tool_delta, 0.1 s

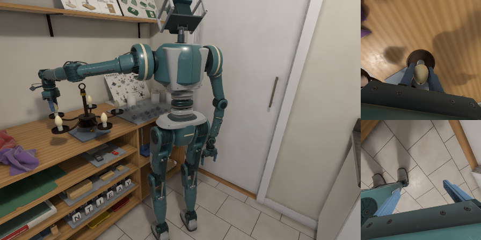R 270 939 1306, 0 100 0, 88 0 47, 110. L -758 460 1133, 1 100 1, -13 -1 99, 33. Base. Camera 1421, 2 41 91, 100 -5 0

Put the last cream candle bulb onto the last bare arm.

R500500500 L499500501500500549515 B500500500
